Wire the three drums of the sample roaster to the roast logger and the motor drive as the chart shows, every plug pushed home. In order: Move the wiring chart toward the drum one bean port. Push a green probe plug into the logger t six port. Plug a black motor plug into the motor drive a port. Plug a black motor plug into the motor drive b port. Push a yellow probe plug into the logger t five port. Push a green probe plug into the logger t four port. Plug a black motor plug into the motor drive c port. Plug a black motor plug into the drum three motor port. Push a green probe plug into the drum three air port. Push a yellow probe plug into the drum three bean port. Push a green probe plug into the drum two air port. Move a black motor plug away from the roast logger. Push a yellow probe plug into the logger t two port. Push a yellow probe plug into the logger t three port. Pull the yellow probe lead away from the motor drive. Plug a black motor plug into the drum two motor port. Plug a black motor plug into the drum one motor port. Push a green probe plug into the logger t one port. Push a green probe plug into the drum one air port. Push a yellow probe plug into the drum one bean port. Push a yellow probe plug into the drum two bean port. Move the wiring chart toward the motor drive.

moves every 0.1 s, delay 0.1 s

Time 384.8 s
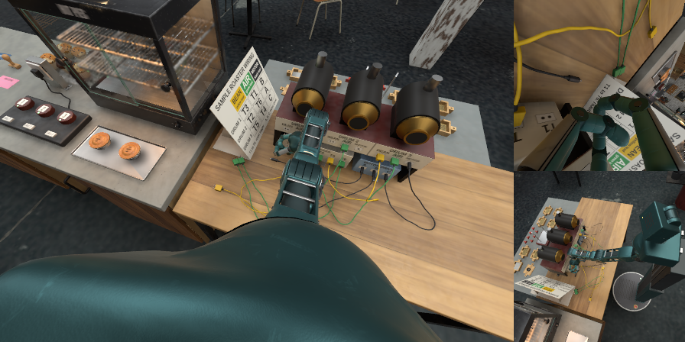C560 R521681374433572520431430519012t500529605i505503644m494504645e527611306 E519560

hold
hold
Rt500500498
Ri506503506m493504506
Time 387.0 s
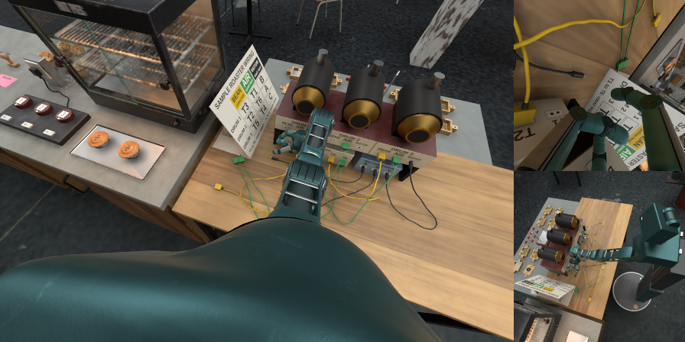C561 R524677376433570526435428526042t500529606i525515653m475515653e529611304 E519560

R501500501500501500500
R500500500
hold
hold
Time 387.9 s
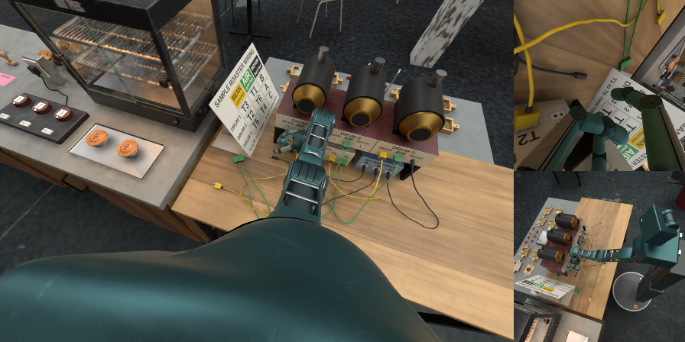C561 R525677376433570527436428526042t500529606i525515653m475515653e529610304 E519560

R500529501e501522501
R500526500e500522500
R500522500e500523499
R500518500e500524498
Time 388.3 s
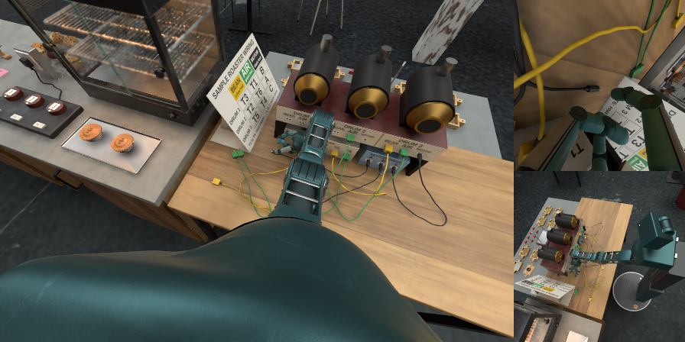C561 R525678376433570527436428526042t500529606i525515653m475515653e529610305 E519560

R500513500e499522498
Re500511498
hold
hold
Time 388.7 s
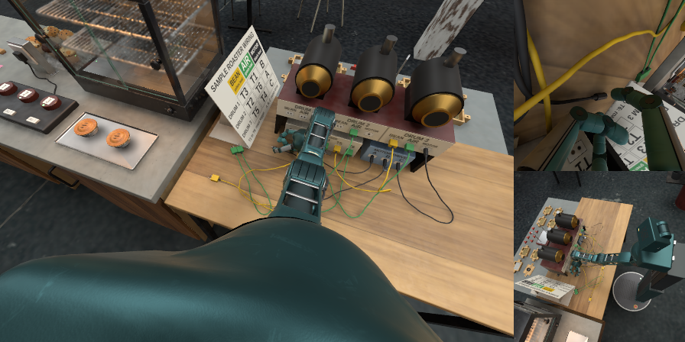C561 R525676376433570527436428526042t500529606i525515653m475515653e529612304 E519560

hold
hold
hold
hold
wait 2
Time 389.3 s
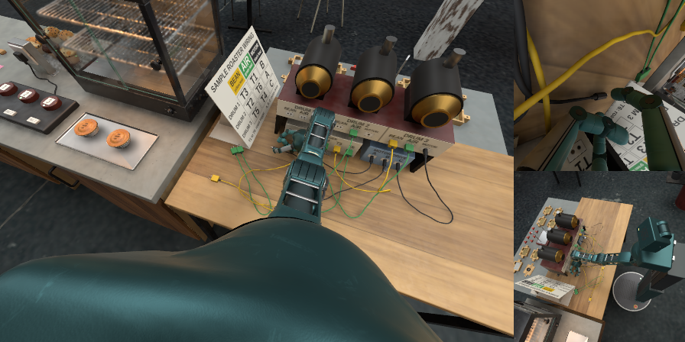C561 R525676376433570527436428526042t500529606i525515653m475515653e529611304 E519560

hold
R500504500500499500500
R499507500500498500500
R499509500500498500500
R499509500500498500500
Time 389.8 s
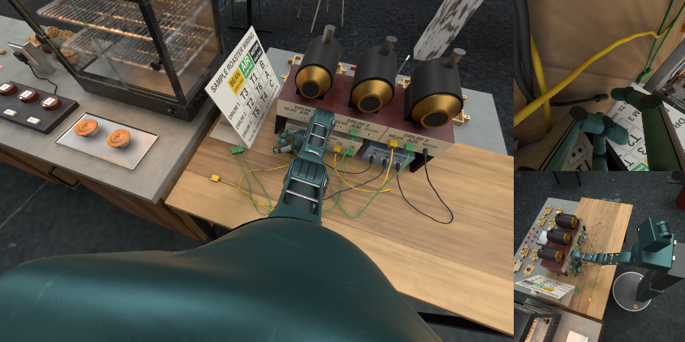C561 R525679376433570526435428525042t500529606i525515653m475515653e529610306 E519560

R499506500
R500503500
R500502500
hold
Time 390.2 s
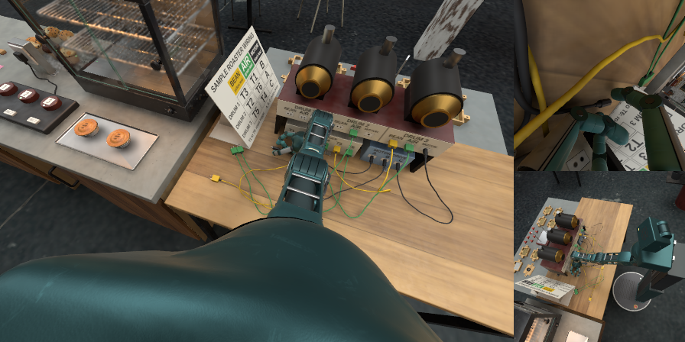C561 R524680376433570525435428524042t500529606i525515653m475515653e530608307 E519560

hold
hold
hold
hold
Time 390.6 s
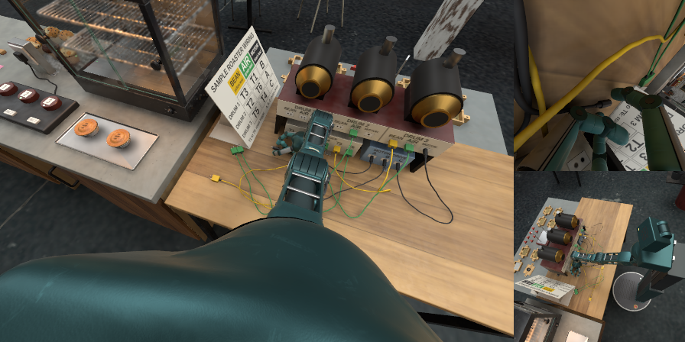C561 R524680376433570525435428524042t500530606i525515653m475515653e530608307 E519560

hold
hold
R500501500500501501500
R500501501501502501500
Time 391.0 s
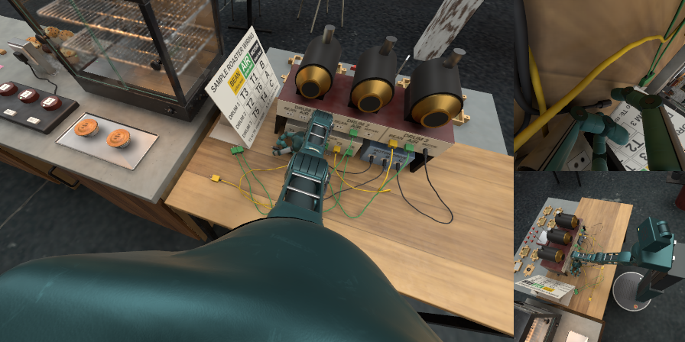C561 R524680376433570525435428525042t500530606i525515653m475515653e530608307 E519560

hold
hold
hold
hold
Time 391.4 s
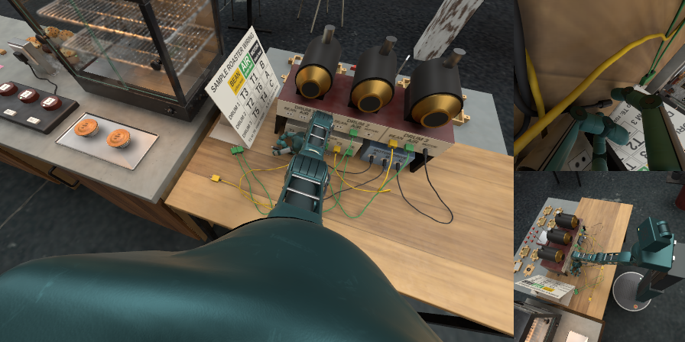C561 R524681376433569527436428525042t500529606i525515653m475515653e530609306 E519560

hold
hold
hold
hold
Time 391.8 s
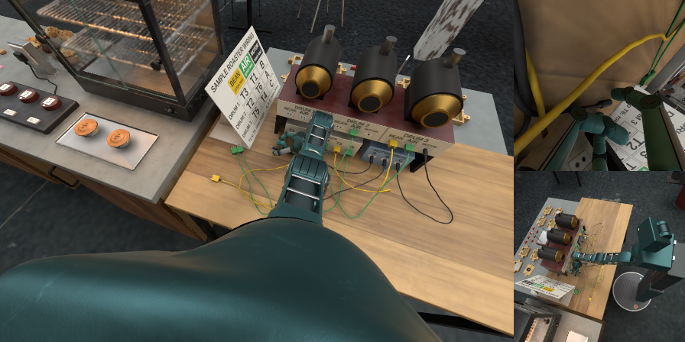C561 R524681376433569527436428525042t500530606i525515653m475515653e530609306 E519560

Ri498499500m502499500
Ri492495502m508495502
Ri483490493m516490493
Ri483490492m517490492
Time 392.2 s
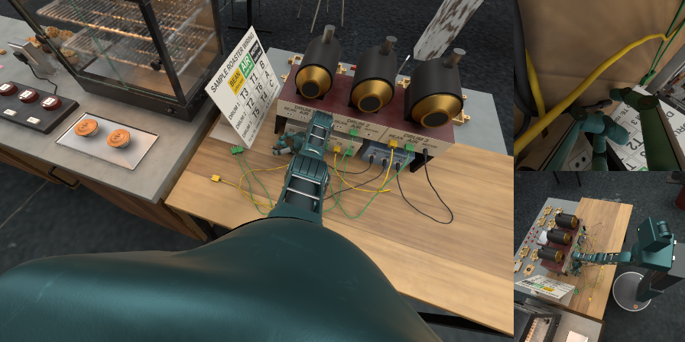C561 R524680376433569527436428525032t500529606i519511653m482511653e530609306 E519560

Ri483490491m516491491
Ri485491490m515491490
R501501500i485491490m515491490
hold
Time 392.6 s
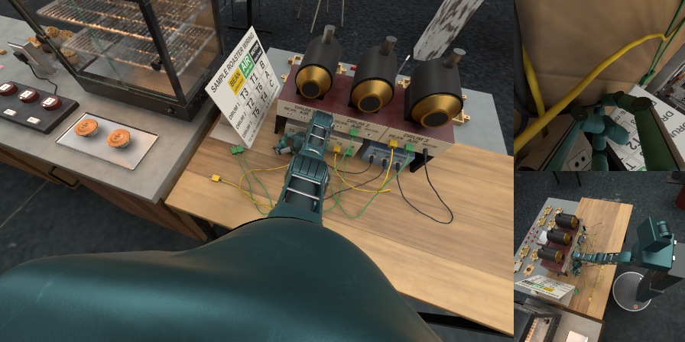C561 R525680376433569527436428525021t500529606i512507649m489506648e530609306 E519560

Rt500500499
Rt500500498
hold
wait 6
R500500500
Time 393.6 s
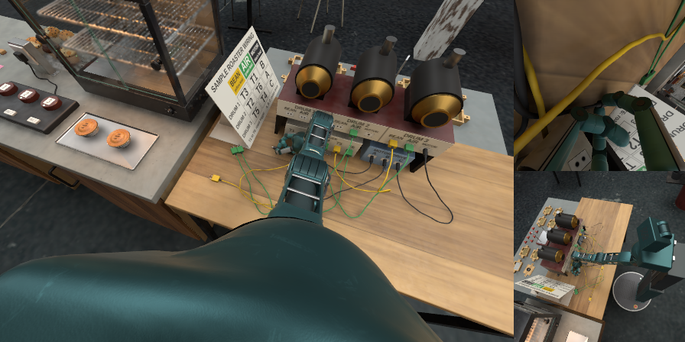C561 R525680376433569527436428525021t500529604i512507649m489506648e530609306 E519560

hold
R500499500e501496502
hold
R500498500
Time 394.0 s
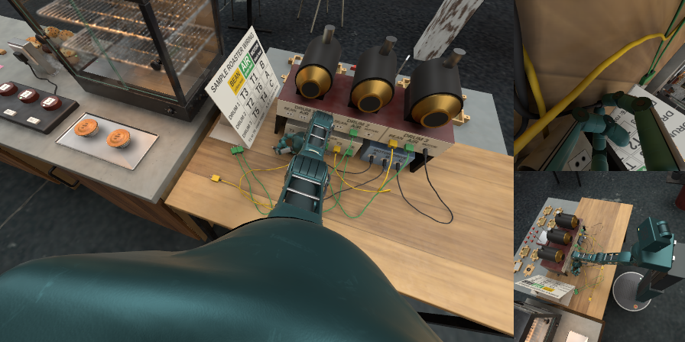C561 R524681376433569527436428525021t500529604i512507649m489506648e530609306 E519560

R500498500
R500497500e501495502
R500497501
R500497501
